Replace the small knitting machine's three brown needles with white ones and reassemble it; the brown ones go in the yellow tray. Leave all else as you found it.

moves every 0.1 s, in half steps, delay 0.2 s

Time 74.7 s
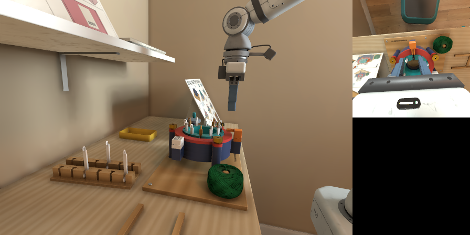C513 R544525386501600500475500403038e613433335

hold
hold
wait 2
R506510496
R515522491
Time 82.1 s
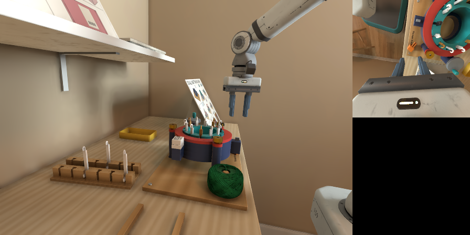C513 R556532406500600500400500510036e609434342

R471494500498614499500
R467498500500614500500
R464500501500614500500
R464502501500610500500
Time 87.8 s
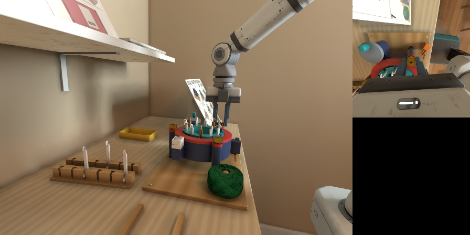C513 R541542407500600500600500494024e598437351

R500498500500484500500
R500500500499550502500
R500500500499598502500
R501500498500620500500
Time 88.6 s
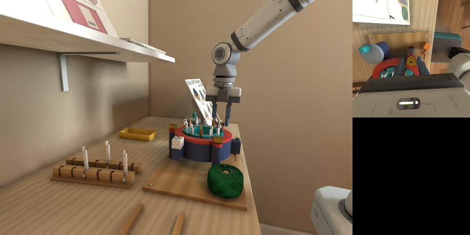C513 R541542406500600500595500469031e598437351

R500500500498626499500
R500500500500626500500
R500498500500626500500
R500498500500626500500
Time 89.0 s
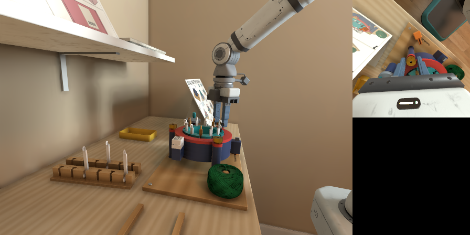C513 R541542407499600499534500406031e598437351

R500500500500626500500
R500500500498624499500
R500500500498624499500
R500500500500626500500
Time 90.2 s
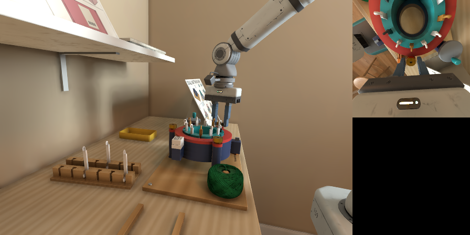C513 R541542407499600501428499570031e598437350

R500498500500618500500
R500498500500576500500
R500500500500530500500
hold
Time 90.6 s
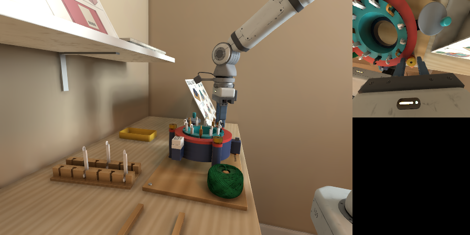C513 R541542407500600501507499600031e598437350

hold
R500500500500496500469
R500500500500486500500
R500498500500446500500
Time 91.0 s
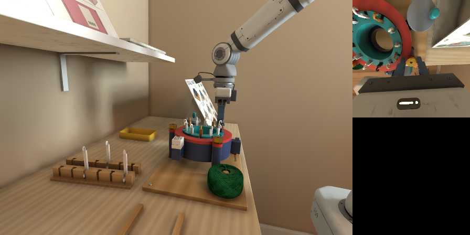C513 R541542407500600501521499598031e598437351

R500498500500404500500
R500498500500380500500
R500498500500374500500
R500498500500374500500
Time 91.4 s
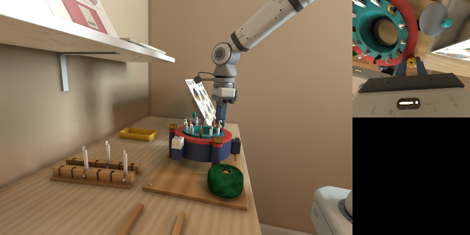C513 R541542407500600501485499599025e598437350

R500498500500374500500
R500498500500374500500
R500498500500374500500
R499498502500374500500
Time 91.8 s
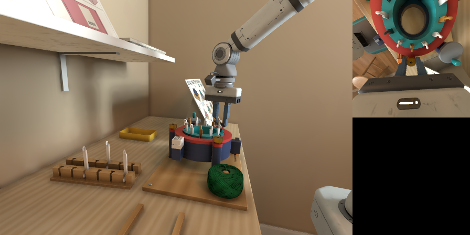C513 R541542406499600500413499550025e598437350

R499498502500374500500
R499498502499374502500
R499498502499376502500
R497498501499376502500
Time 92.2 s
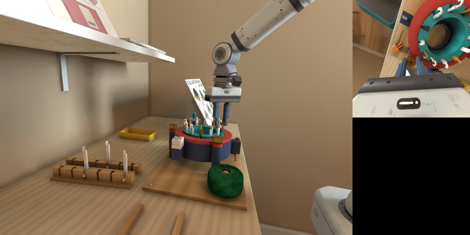C513 R541542406500600500403500474025e598437350

R497498501499374502500
R497498501499374502500
R498498499499374502500
R498498499499374502500
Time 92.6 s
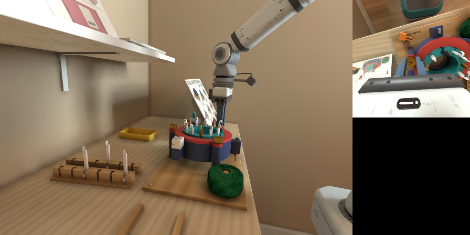C513 R541542406500600500470500405025e598437351

R498498499499374502500
R498498499499374502500
R498498499499374502500
R498498499499374502500
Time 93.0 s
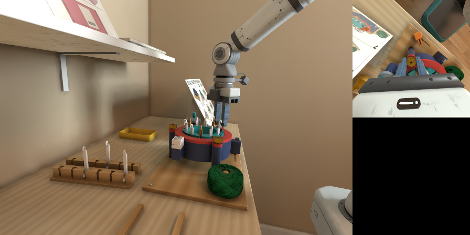C513 R541542407500600500556500417025e598437351

R499498497500374500500
R499498497500374500500
R499498497500384500510
R499498497500428500506
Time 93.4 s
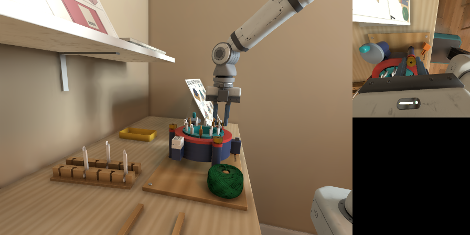C513 R541542407500600500600500492025e598437351

R501498498500482500500
R501498498500548500500
R500500500500596500500
R500500500500620500500
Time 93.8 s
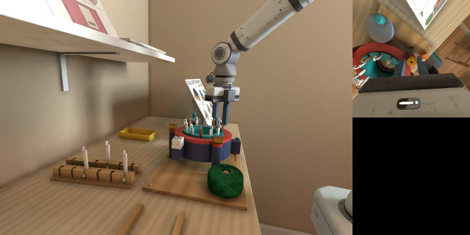C513 R541541406500600500590500543032e598437350

R500500500500626500500
R500500500500626500500
R500500500500626500500
R500500500500626500500
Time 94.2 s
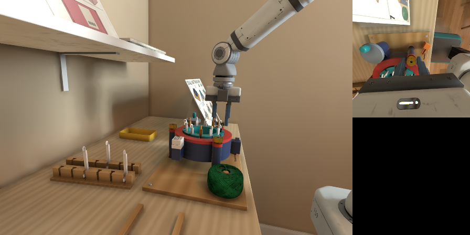C513 R541541406500600500595500468031e598437350

R500500500500626500500
R500500500500626500500
R500500500498626499500
R500498500500626500500
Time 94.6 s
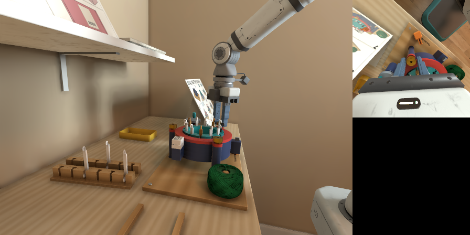C513 R541542407500600500534500406031e598437350

R500498500500626500500
R500500500500624500500
R502500501500624500500
R500500500500626500500
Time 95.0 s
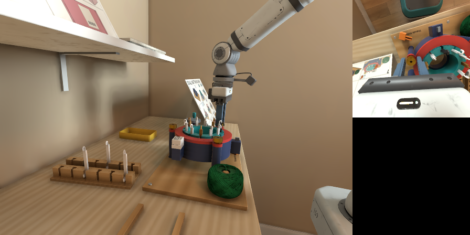C513 R541541406499600500448500415031e598437350

R501498498500626500500
R500500500500626500500
R500500500500626500500
R500500500500626500500
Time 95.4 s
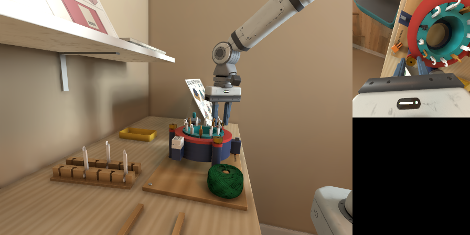C513 R541541406499600500401499487031e598437350

R500500500500626500500
R500500500500624500500
R500500500500624500500
R500500500500626500500
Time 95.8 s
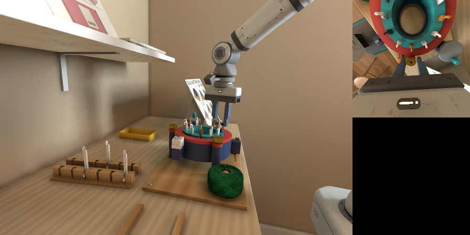C513 R541541407500600501428499570031e598437350

R500500500500618500500
R500498500500576500500
R500498500500530500500
hold
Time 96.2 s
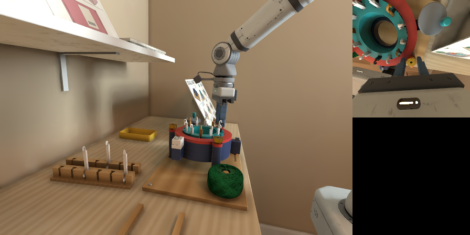C513 R541542407500600500507500600031e598437351

hold
R500500500500496500469
R500500500500486500500
R500500500500446500500
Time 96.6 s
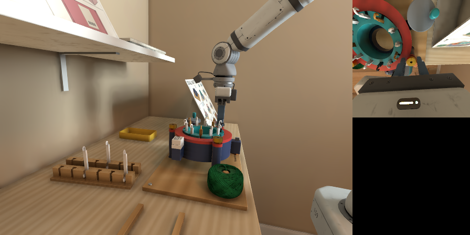C513 R541541407500600500520500598031e598437351

R500500500500404500500
R500500500500380500500
R500500500500374500500
R500500500499374502500
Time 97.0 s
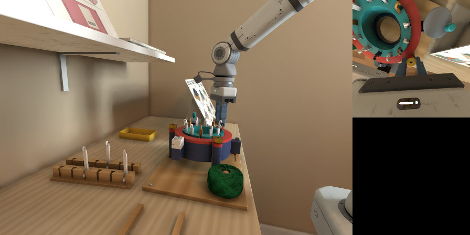C513 R541541407500600500474500597024e598437351

R500500500499374502500
R500500500500374500500
R499500502500374500500
R499500502499374502500
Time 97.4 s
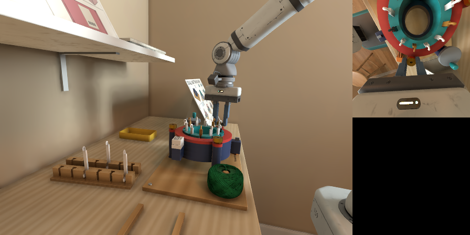C513 R541541406500600500408500540023e598437350

R499500502499374502500
R499500502501374503500
R499500502501374503500
R497500501499376502500
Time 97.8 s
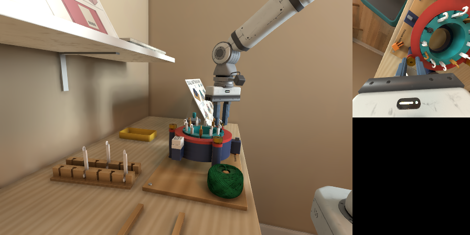C513 R541541406500600500412500453023e598437350

R497500501500376500500
R497500501499374502500
R498500499499374502500
R498502499499374502500
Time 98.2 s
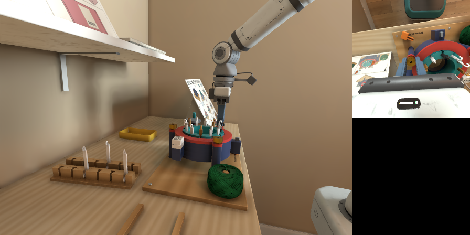C513 R541541406500600500470500405023e598437350

R498502499499374502500
R498502499499374502500
R498502499499374502500
R498502499499374502500
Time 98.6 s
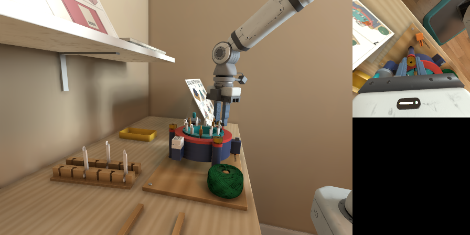C513 R541541407500600500565500424023e598437351

R499502497499374502500
R499502497500374500500
R499502497500382500510
R499502497499426502508
